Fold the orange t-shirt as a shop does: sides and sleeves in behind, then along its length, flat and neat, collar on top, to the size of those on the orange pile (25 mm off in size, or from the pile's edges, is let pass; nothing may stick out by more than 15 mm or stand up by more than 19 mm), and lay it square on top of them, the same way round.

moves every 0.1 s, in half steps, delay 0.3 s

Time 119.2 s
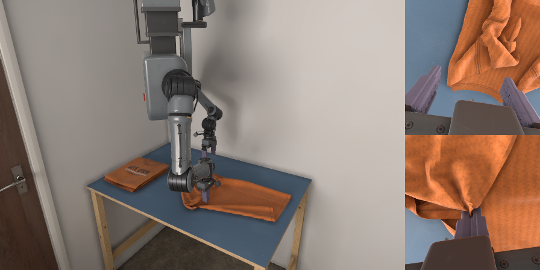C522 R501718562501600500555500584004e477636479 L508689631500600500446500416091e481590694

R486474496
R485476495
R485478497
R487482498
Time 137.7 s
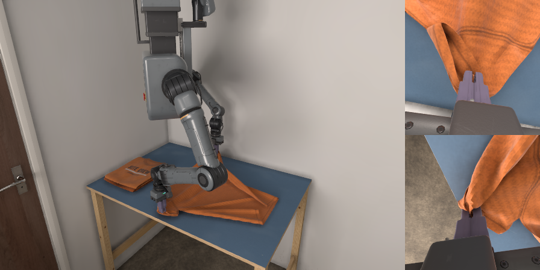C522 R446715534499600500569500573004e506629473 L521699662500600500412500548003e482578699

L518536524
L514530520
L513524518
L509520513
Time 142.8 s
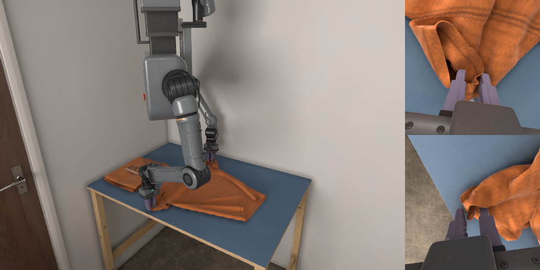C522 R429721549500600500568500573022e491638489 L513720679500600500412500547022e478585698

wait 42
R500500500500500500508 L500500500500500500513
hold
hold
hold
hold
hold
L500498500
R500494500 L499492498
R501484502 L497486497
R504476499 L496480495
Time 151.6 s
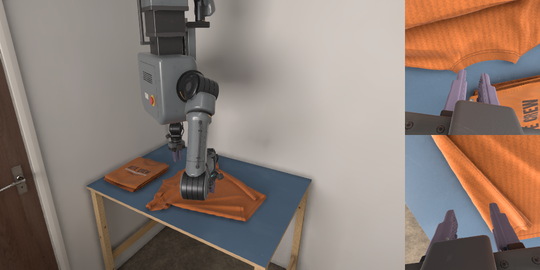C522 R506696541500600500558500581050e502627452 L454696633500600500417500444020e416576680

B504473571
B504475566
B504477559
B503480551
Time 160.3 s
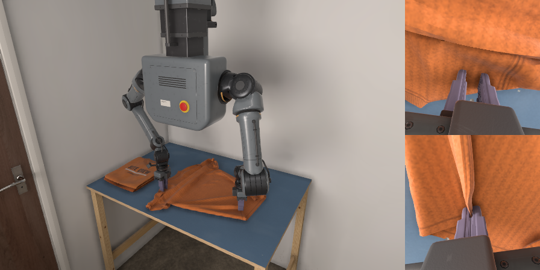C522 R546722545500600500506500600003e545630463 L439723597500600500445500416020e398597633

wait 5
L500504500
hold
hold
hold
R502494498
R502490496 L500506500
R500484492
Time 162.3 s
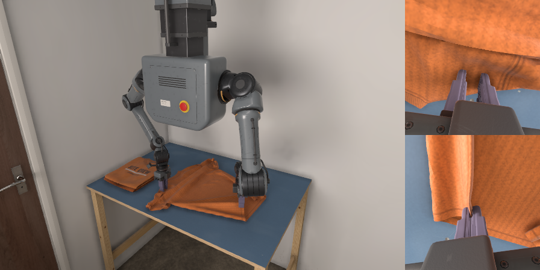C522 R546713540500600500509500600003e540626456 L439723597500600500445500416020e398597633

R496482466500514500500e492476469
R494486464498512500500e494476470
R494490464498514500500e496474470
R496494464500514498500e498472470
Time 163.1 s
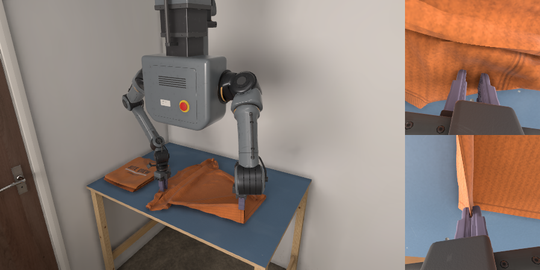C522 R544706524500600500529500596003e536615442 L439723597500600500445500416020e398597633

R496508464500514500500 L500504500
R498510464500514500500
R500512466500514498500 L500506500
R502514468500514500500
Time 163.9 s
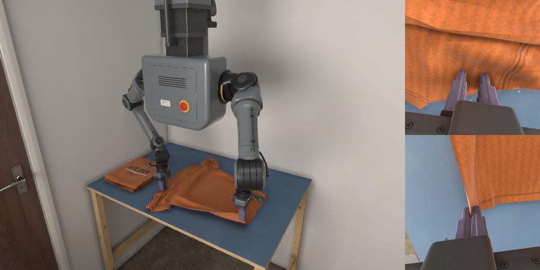C522 R543710509500600500549500587003e533605434 L439723597500600500445500416020e398597633

R510516473
R514518475500502500500
R516516475
R517514477
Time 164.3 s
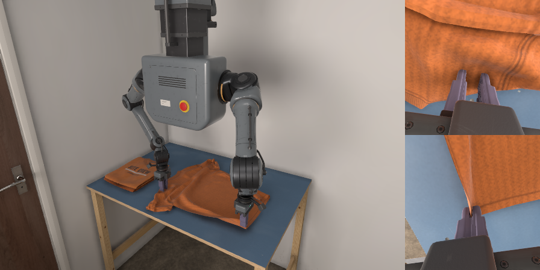C522 R545714502500600500555500584003e531603432 L439723597500600500445500416020e398597633

R521514479
R525512481
R523510483
R523508485
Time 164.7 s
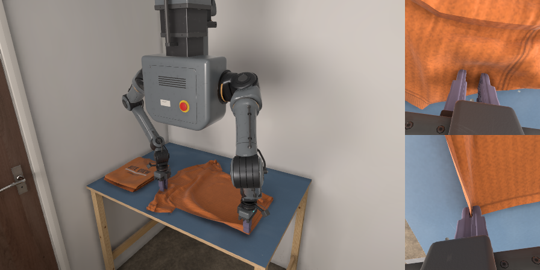C522 R548717497500600500555500584003e532603432 L439723597500600500445500416020e398597633

R523506487
R521504491e500502502
R516502493e498502502
R514500493
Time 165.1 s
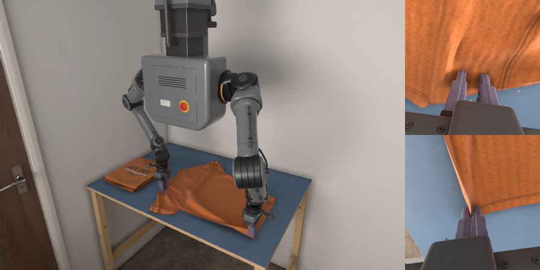C522 R553719494500600500555500584003e534603432 L439723597500600500445500416020e398597633

R512500495
hold
R502500498
hold
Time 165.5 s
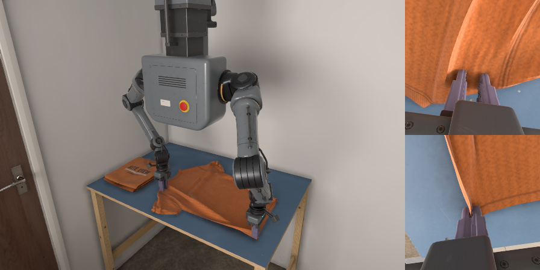C522 R556720493500600500555500584003e534603432 L439723597500600500445500416020e398597633

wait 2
R502502496
R504502494
R504502492
R505504490
R507504490
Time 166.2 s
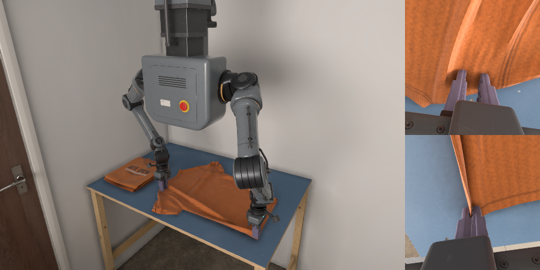C522 R557720493500600500555500584003e534603432 L439723597500600500445500416020e398597633

R507504488
R505504488
R505504488
R507504490
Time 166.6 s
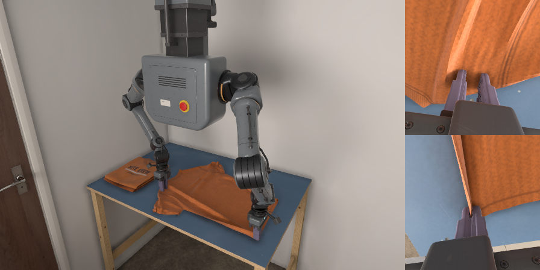C522 R558721491500600500555500584003e535603432 L439723597500600500445500416020e398597633

R504502492
hold
hold
R502500498
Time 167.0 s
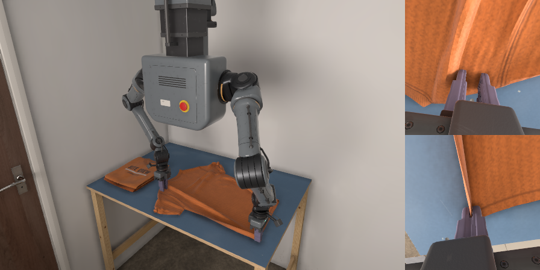C522 R559722489500600500555500584003e535602432 L439723597500600500445500416020e398597633

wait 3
R500500500498500498510
R498500502
R496500502500500500519
hold
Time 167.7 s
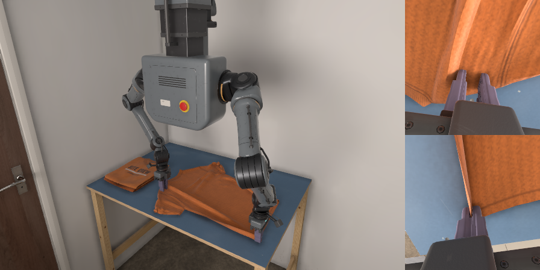C522 R558722489500600500555500584003e535602432 L439723597500600500445500416020e398597633

hold
hold
R500500500500500500508
hold
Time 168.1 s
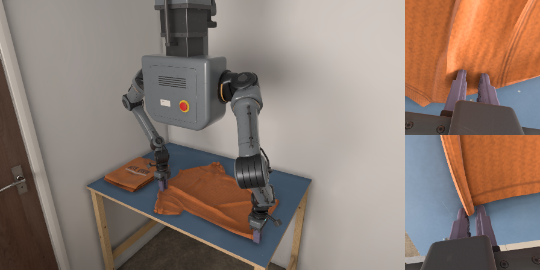C522 R558722489500600500555500584022e535602432 L439723597500600500445500416020e398597633

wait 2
R500498500 L500504500
R500492498 L500496500
R500484496 L500486500
R498476498 L502472502
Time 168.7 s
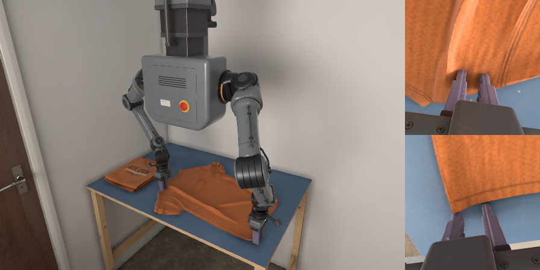C522 R558722489500600500555500584030e535602432 L439723597500600500445500416020e398597633

R498470500 L504462504
R498466504 L507458510
R499464510 L513456513
R503464516 L517458519
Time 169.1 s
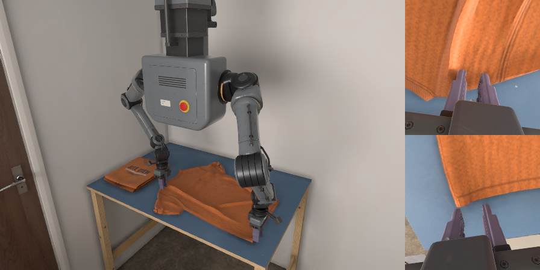C522 R558717489500600500555500584030e535599429 L440717597500600500445500416020e395593633

R507466522500500500503e492502502 L521464523
R508472531 L523470525
R510476535500500500506 L526474528
R514478539 L528478530
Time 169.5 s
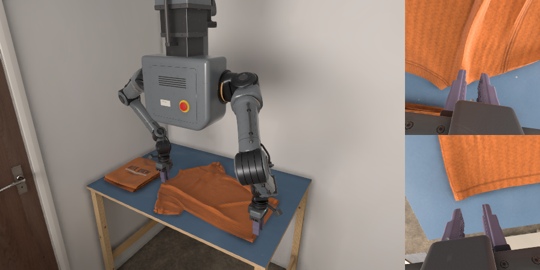C522 R558708492500600500555500584030e534597428 L443708601500600500445500416020e393588635

R515482545500500500503 L532484534e521492517
R517488551 L534488538e527496518
R519490553500500500504 L536492540e529500516
R519494555 L536498540
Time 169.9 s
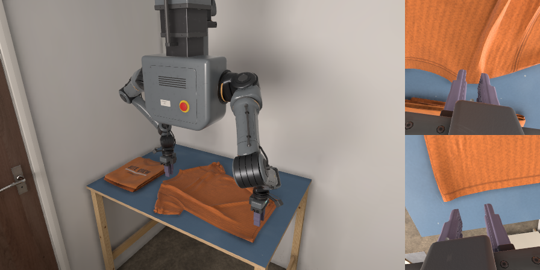C522 R561704501500600500555500584039e534603432 L450703608500600500445500416020e395586638

R522498559500500500504 L538500540
R524500564 L537502544
R524502564e493566578 L537506544
R523506557 L534508538
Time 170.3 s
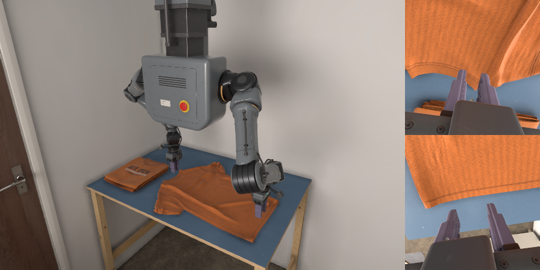C522 R565702513501600500554500584047e535615442 L458702617500600500445500416020e402586641

R521508547500500500503 L528508532
R516506535 L523506523
R511504525 L515504517
L506504508
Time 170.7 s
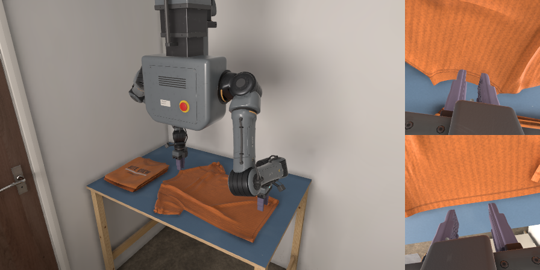C522 R571703526501600500555500584050e535627457 L465704625500600500445500416020e408588643

R502502502 L500502502
hold
R500500500 L500500500
B501500500
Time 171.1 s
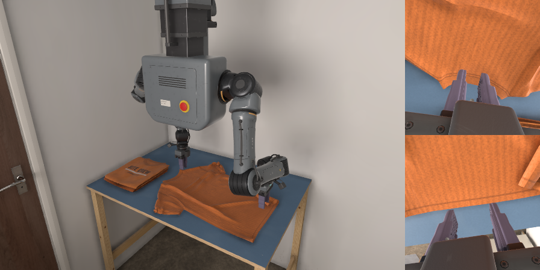C522 R572704529501600500555500584050e536629461 L467704628500600500445500416020e410588644

B509499500
B523496500
B538494500
B548492500
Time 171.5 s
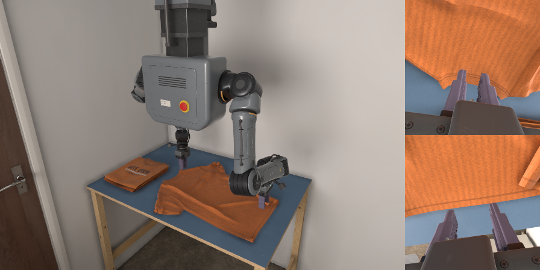C522 R572704530501600500555500584050e537629462 L467704628500600500445500416020e410588645

B551492500
B547493500
B536494500
B521496500
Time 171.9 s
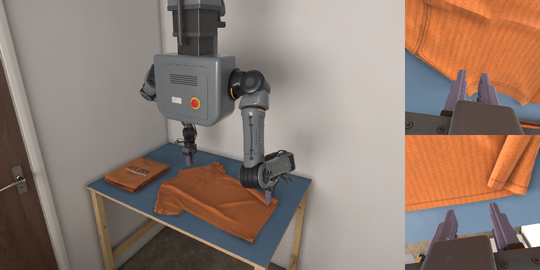C522 R587704545501600500555499584050e550629477 L482704643500600500445500416020e424588659

L494502492500500500500
L494502494
hold
hold
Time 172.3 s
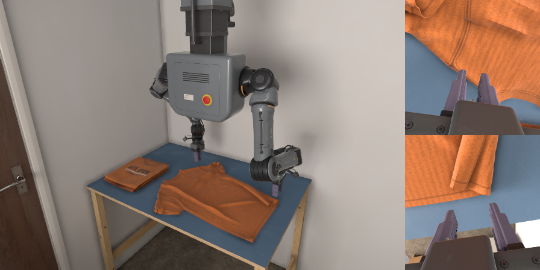C522 R595704553501600500555500584050e558629485 L490704652500600500445500416020e432588667

hold
hold
R498502500500502500500 L496504500500502500500
R498506502500506500496 L494508502
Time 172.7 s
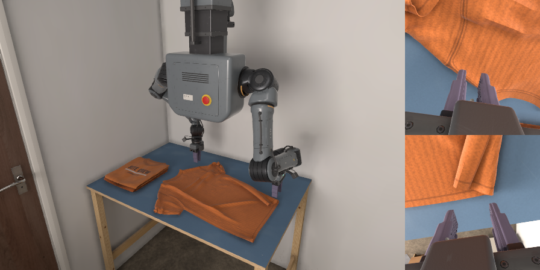C522 R594704552501600500555500584050e557629484 L489704651500600500445500416020e431588666

R496510504500512500500 L490516501500504500500
R494514506500514500494 L488520501500508500500
R492514506500514500500 L488522501500508500500
R492514504500516500500 L488524501500508500500
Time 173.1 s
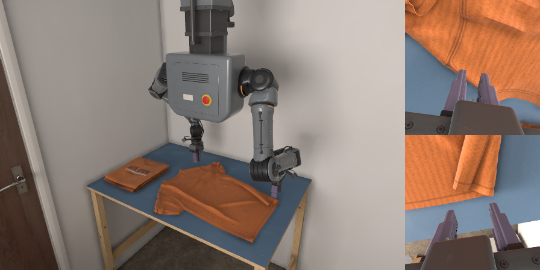C522 R593705553501600500559500581050e557629484 L487706651500600500444500417020e431589666

R492514504500516500497 L490526501500508500500
R494514504500516500494 L492528502500508500500
R494514506502514500500 L494528502500508500500
R494514506502514500500 L494528500500508500500
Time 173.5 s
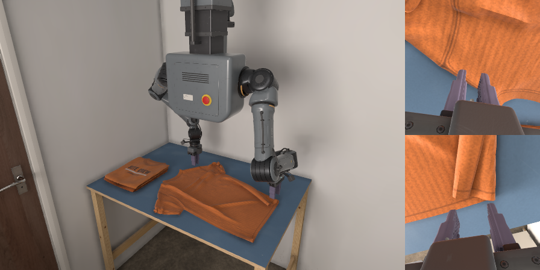C522 R591708554501600499568500574041e558628482 L485712651500600500439500421020e431591665

R492514504500516500500 L496530500500508500500
R492514504500516500496 L496530502500506500500
R494510504500512500500 L500524500500506500500
R498506504500506500500 L500516498
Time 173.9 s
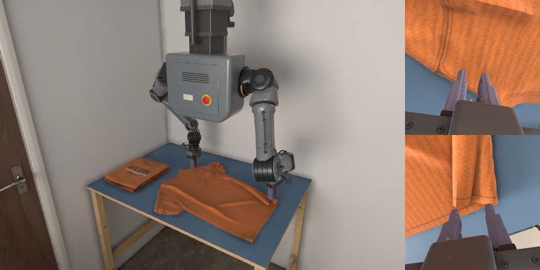C522 R590711555500600500576500565038e559627481 L483718652500600500434500425020e432594664

L500508500
R498502502500502500500
hold
hold
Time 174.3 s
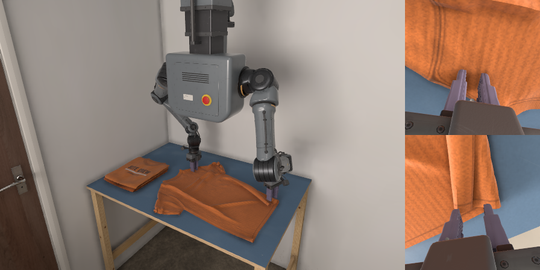C522 R589713556500600500580500560034e560627481 L483722652500600500432500427020e434596664

R500502500500504500500
R498506500500508500496
R496512502502514502500
R496514502502518502494
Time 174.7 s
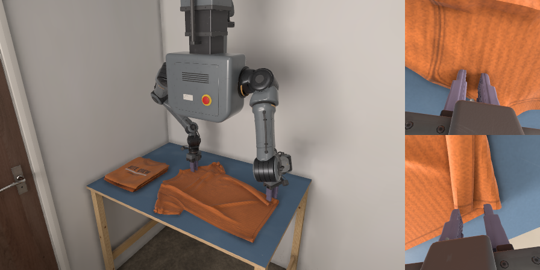C522 R589713556500600500581500559034e560627481 L483722652500600500432500427020e434596664

R496516502500518500500
R498518502500518500500
R500518500500514500500
R498518500500508500500
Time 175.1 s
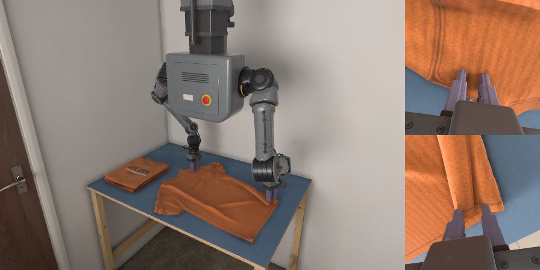C522 R588716556499600500587500548028e559628481 L483722652500600500432500427020e434596664

R498518500
R500514500
hold
R500502500
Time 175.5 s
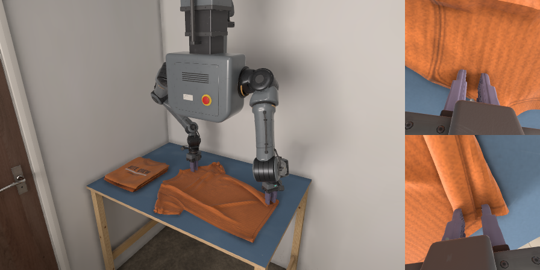C522 R587721556499600500591501542028e560628482 L483722652500600500432500427020e434596664

hold
R500500500500500500492
hold
hold
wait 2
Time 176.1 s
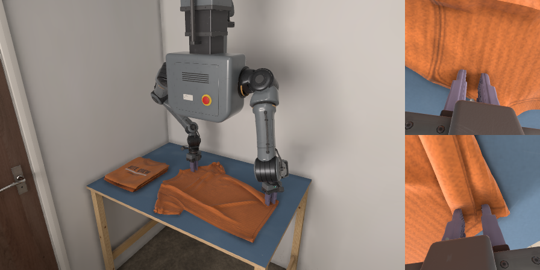C522 R587721556499600500591500542028e561628482 L483722652500600500432500427020e434596664

hold
R500500500500500500493
R498500500
R496500500500500500495
R494500498
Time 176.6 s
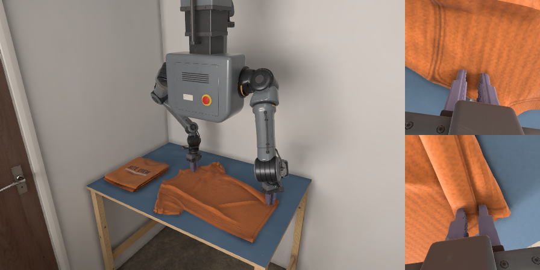C522 R587721556499600500591501542014e560628482 L483722652500600500432500427020e434596664

R494500498500500500495
R496502498
R496502498
hold
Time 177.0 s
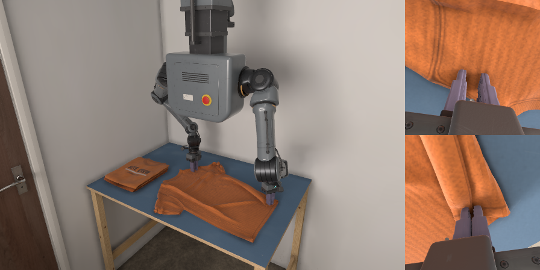C522 R587721556499600500591500542000e560627481 L483722652500600500432500427020e434596664

R498500498
hold
hold
hold
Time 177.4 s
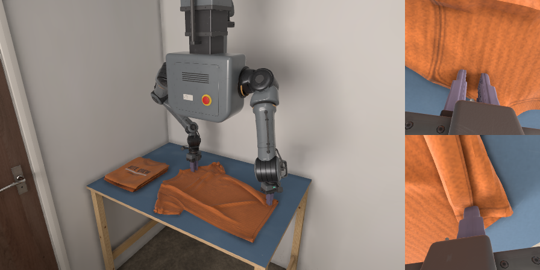C522 R586721556499600500591500542000e561627481 L483722652500600500432500427020e434596664

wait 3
L500502500
L500504500
L500504500
L500504500
L500506500
L500506500
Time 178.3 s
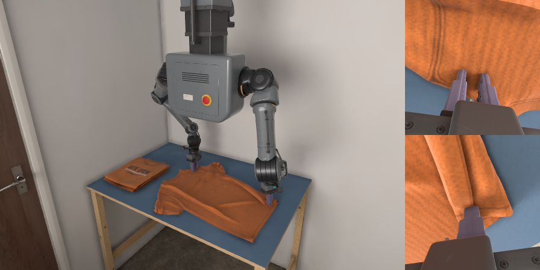C522 R586721555499600500591500542000e561627481 L483723652500600500432500427020e434596664

hold
R500500500
L500506500
hold
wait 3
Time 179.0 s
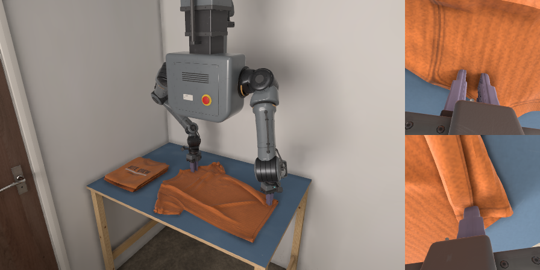C522 R586721556499600500591500542000e561627481 L483723652500600500432500427020e434596664

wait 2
R500496500
R500492498500500498508
R500488498
R500486498500500500523
R500486500
R498486498500500500523
R498486498
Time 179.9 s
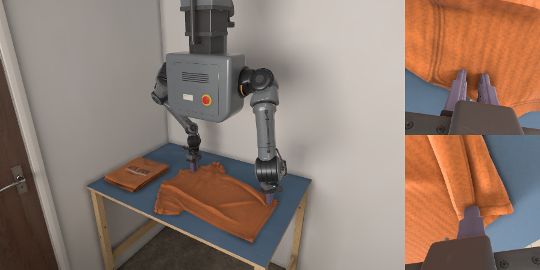C522 R586719555500600500591500542010e560627480 L483723652500600500432500427020e434596664

R496486496498500500513
R496488498
R496492498
hold
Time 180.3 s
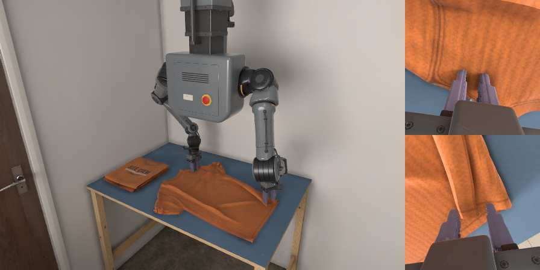C522 R585716555500600500591500542047e558626479 L483723652500600500432500427020e434596664

hold
R502500500
hold
hold
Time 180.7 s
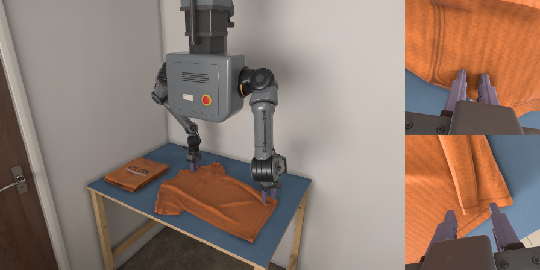C522 R585715555500600500591500542050e557626479 L483723652500600500432500427020e434596664

R500506500
R500512500502500498496
R500516500
R498518500500500500493
R498518502
R498518500
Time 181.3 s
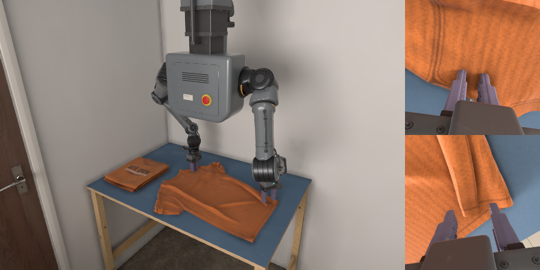C522 R584717555501600500591499542050e560625478 L483723652500600500432500427020e434596664

R498516500
R500512500
R500506500
R500502500500500500497
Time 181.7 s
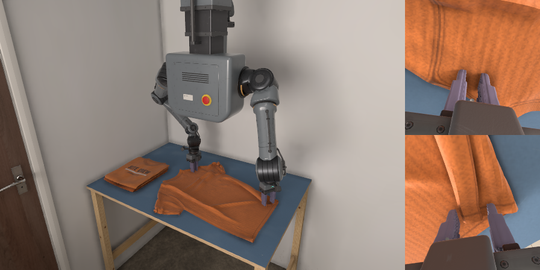C522 R584721555500600500591499542043e562626479 L483723652500600500432500427020e434596664

R500500500500500500497
hold
hold
R500500500500500500494
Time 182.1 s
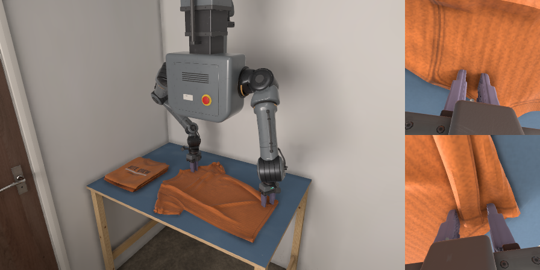C522 R584722555501600500591499542043e563626479 L483723652500600500432500427020e434596664

hold
hold
hold
R502500500500500500490
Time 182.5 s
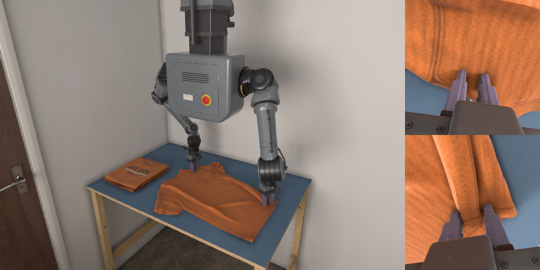C522 R584722555501600500591499542034e563626479 L483723652500600500432500427020e434596664

R502500500500500500490
R504500500500500500495
R504500500
R506500502500500500492
hold
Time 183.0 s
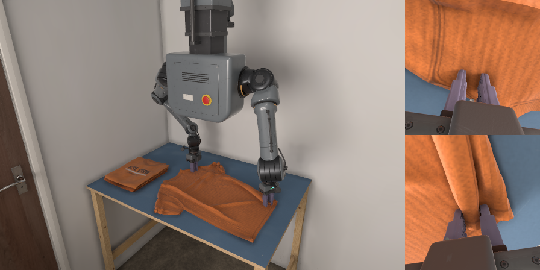C522 R584722555501600500591499542019e563626479 L483723652500600500432500427020e434596664

R504502500500500500496
R504502500
R506500502
R506500502
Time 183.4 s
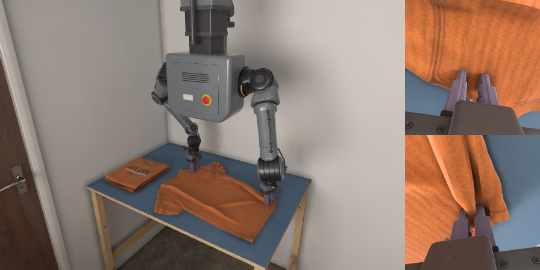C522 R585722555501600500591499542007e563626480 L483723652500600500432500427020e434596664

R506500500
hold
R504502500
hold
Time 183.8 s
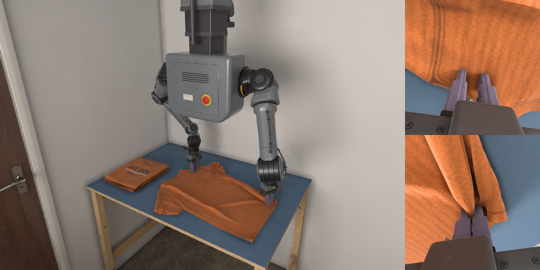C522 R586722556501600500591499542007e563627480 L483723652500600500432500427020e434596664

R502500500
hold
hold
hold
R502494500500498500500
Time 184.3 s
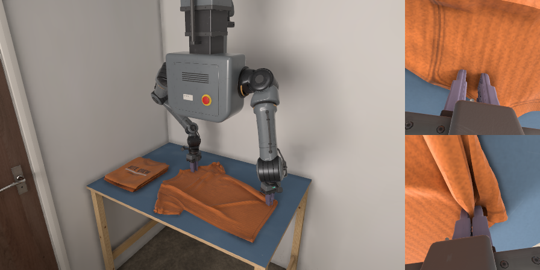C522 R586722556501600500591499542007e563627481 L483723652500600500432500427020e434596664

R504486502
R506480506500496500500
R506476508500494500500
R509476511500492500500
R511476511500492502500
